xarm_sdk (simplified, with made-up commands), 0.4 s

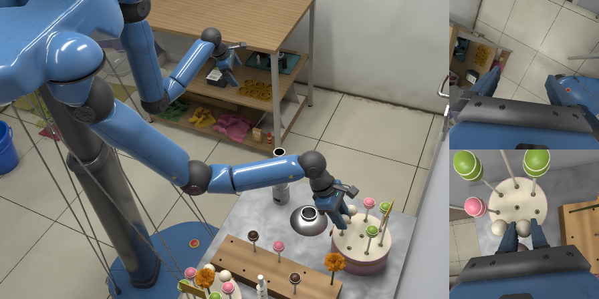R 685 -207 156, 41 -18 -89, -37 -93 2, 29. L 323 499 163, 30 23 -93, -8 -96 -27, 94. Base. Camera 537 -994 1290, -14 68 -72, 99 9 -11
right.set_servo_cartesian([684.9, -206.6, 155.8, 178.8, -26.6, -21.3])
right.set_gripper_position(258)
left.set_servo_cartesian([322.7, 499.3, 162.6, -164.0, -15.7, -9.4])
left.set_gripper_position(850)
base.move(0.0, 0.0, 0.0)

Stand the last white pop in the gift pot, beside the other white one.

right.set_servo_cartesian([684.3, -206.0, 140.5, 178.8, -26.7, -21.3])
right.set_gripper_position(243)
left.set_servo_cartesian([322.5, 499.4, 162.5, -164.0, -15.7, -9.4])
base.move(0.1, -0.1, 0.0)
